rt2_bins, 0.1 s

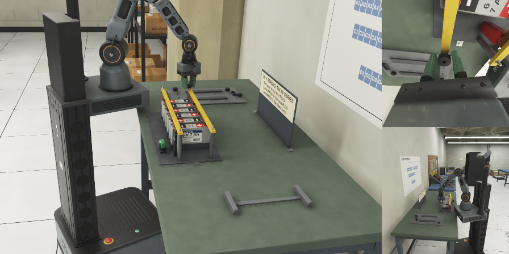R 340 -182 143, 1 0 -100, -100 4 -1, 29. Base. Camera -582 -1648 739, 49 76 -42, 85 -53 4

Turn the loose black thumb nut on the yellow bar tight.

0 128 128 128 128 128 128 254 128 128 128
